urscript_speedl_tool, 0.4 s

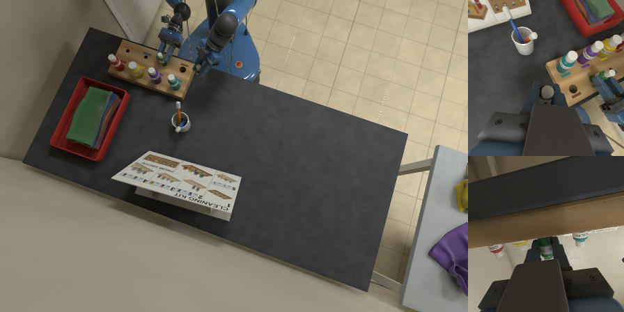R -316 1117 636, -38 14 -91, 92 0 -39, 27. L -144 1038 535, -52 76 -38, -59 0 80, 27. Base. Camera 1188, 0 98 18, 100 0 0

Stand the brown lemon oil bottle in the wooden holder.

speedl(in_tool([0.022, 0.000, 0.004, 0.00, 0.00, 0.00]), a=5) # right
rq_move(251) # right
speedl(in_tool([0.000, 0.000, 0.000, 0.00, 0.00, 0.00]), a=5) # left
rq_move(255) # left
set_base([0.000, 0.000, 0.000])
